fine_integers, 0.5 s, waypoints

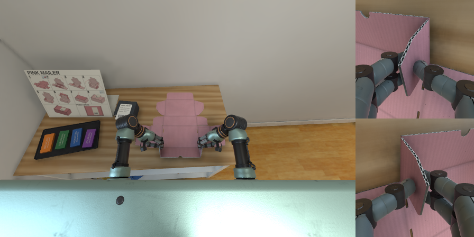R 359 -131 62, -13 49 -86, 7 87 49, 0, tips 0 -7 144, 12 7 147, -12 7 146. L 359 100 62, -14 -50 -86, -7 87 -49, 0, tips 0 6 144, 12 -8 147, -12 -8 146. Base. Head 0 60. Camera 119 0 770, 50 0 -86, 0 -100 0
35879,-13102,6187,-596,-29007,-7609,0,0,-709,14351,1152,688,14675,-1151,660,14618,35940,10047,6169,542,-28883,7706,0,0,600,14354,1151,-813,14668,-1151,-803,14622,0,0,0,7,10416

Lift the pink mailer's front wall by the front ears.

38382,-13019,4722,-1563,-26178,-6976,0,0,1394,13196,1151,-1557,13386,-1151,-1574,13439,38424,9927,4797,1569,-26134,6975,0,0,-1467,13161,1151,1337,13479,-1152,1312,13485,-1,8,-2,15,10417
